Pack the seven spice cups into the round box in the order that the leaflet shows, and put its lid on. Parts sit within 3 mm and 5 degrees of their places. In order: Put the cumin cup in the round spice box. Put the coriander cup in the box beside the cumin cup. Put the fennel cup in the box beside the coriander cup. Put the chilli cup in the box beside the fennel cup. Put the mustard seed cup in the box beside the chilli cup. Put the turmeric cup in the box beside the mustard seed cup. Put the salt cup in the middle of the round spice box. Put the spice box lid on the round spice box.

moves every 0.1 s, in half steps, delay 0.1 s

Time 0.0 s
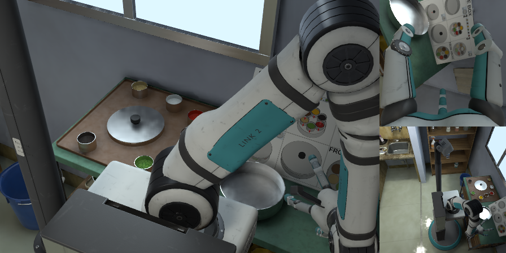C540 R579709438509549587599483499158t500410647i585472647m553573647r447573647l415472647e549579386

hold
B500503500
B501509500
B502518500
R495498503 B503528500
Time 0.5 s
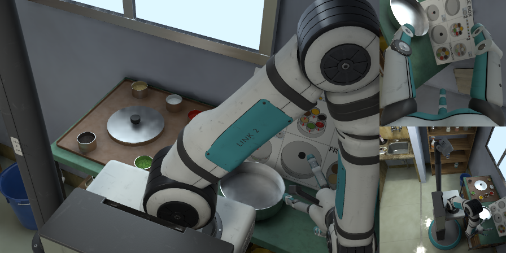C540 R577709439509549587599483499158t500410647i585472647m553573647r447573647l415472647e547579387

B504537500
B505544500
B505551499
B506557499
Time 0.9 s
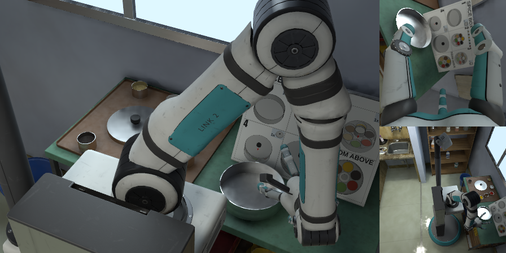C540 R562708448509549587599483499158t500410647i585472647m553573647r447573647l415472647e534579394

B506562500
B507565500
B507567499
B507568499
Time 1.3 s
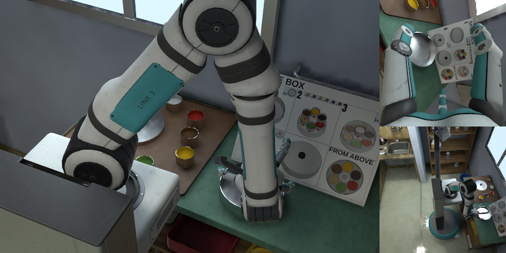C540 R538708461509549587599483499158t500410647i585472647m553573647r447573647l415472647e510579407

B507568500
B507567500
B506564500
B506560499
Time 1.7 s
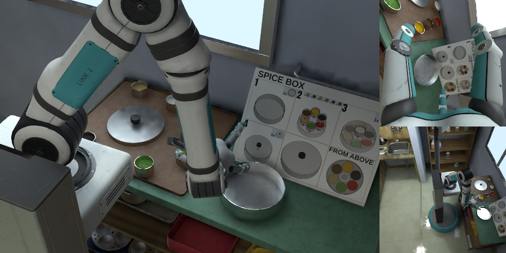C540 R512708476509549587599483499158t500410647i585472647m553573647r447573647l415472647e484579422

B506554499
B505548500
B504541500
B503533500
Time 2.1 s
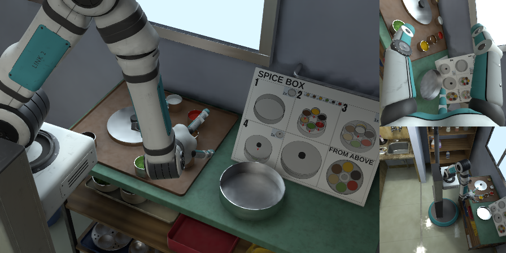C540 R491708487510549587599483499158t500410647i585472647m553573647r447573647l415472647e463579433

B502524500
B502515500
hold
hold
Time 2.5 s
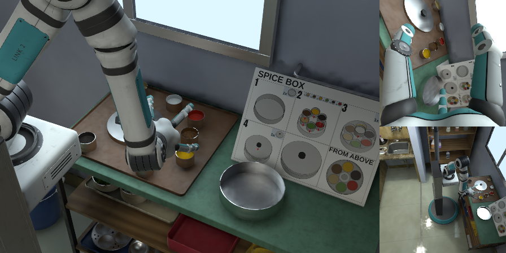C540 R483708491510549587598483499158t500410647i585472647m553573647r447573647l415472647e453579439

hold
hold
hold
hold
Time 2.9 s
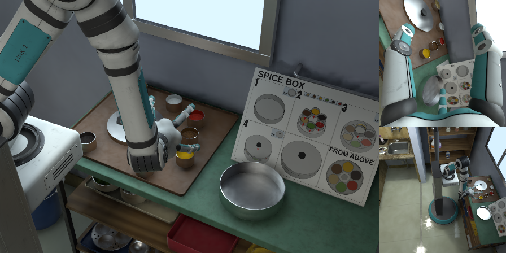C540 R484708491509549587599483499158t500410647i585472647m553573647r447573647l415472647e453579439

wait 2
Rt500501500
Rt500517507i492503504m495493504r505493504l508504504
Rt500550510i475510509m484479509r517479509l524511509
Rt500580502i454519510m470460510r531461510l546520510
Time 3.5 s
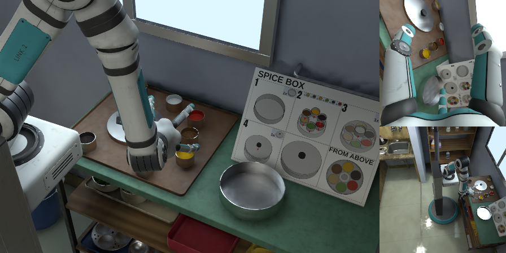C540 R484708491509549587599483499158t500414648i584473647m552572647r448572647l416473647e453579439

Rt500594479i453519506m470460506r532461506l546521506
Rt500566476i460516501m475466501r526467501l540517500
Rm485480498
Rt500510492i492503499m495493499r505493499l508503499
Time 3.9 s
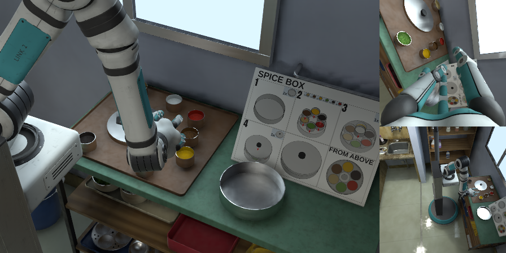C540 R484708491509549587599483499043t500513640i537492657m522531657r480532657l462494657e453579439

Rt500501499i492502496m498496497r502496497l504500497
Rt500494504i490501485m497495486r504493486l506498486
Rt500483511i496497466m498496467r500496466l505496467
Rt500480512i502496458m502502458r497501460l501495459
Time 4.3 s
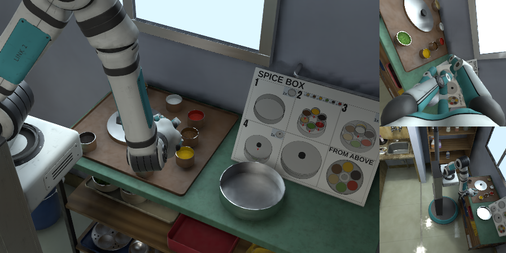C540 R484708491509549587599483499029t500520634i521497652m514519652r488520652l476498652e453579439

Ri509495470m504506467r496505466l494495468
Ri509496484r498505482l493496484
Rt500496502m502504497r498503494l496498495
Ri503499497m501502498r499502498l497499498
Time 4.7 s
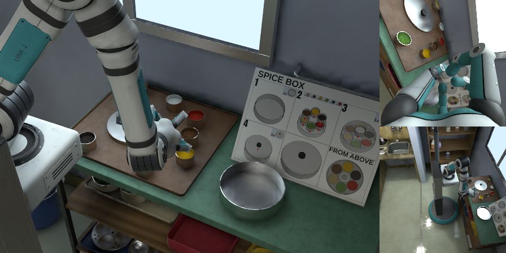C540 R484708491509549587599483499018t500501646i523493611m515520610r485520611l477493610e453579439

Rt500493502i494502502r504495502
Rt500487504i494502502r504495502l499500499
Rt500487504
Rt500487503i494502502r503495502
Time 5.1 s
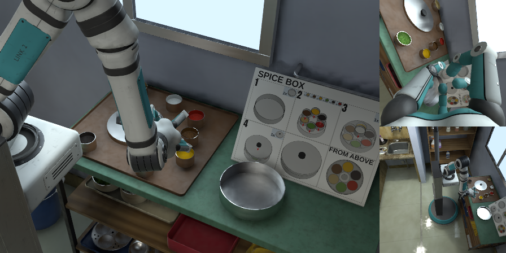C540 R484708491509549587599483499020t500494648i521493611m516522609r487518611l474492608e453579439

Rt500487502i494502501r503495501
Rt500487502i495502502r503496502
Rt500487501i498501503r502498503
Rt500487501i499500504r501499504
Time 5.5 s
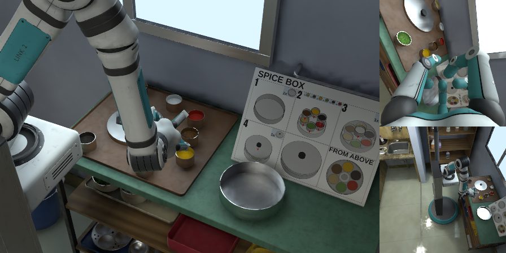C540 R484708491509549587599483499028t500478652i515495613m516522608r490513613l474492608e453579439

Rt500487500i500500504r500500504
Rt500487500i501500504r499501505
Rt500487499i501500505r499501505
Rt500488498i501500505r499501505
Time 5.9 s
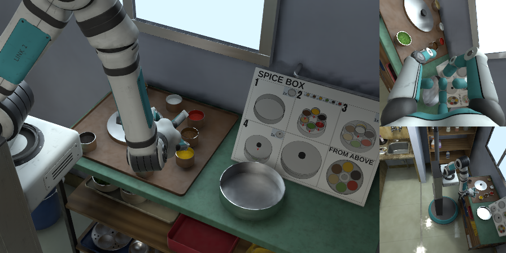C540 R484708491509549587599483499038t500462652i515495617m516522608r491513618l474492608e453579439

Rt500488498i501499505r499502505
R498500501499500503500t500491497i502499505r499502505
R495506508498498511500t500496498i502499505r499502505
R493514514495496522500t500501498i502499505r498502505
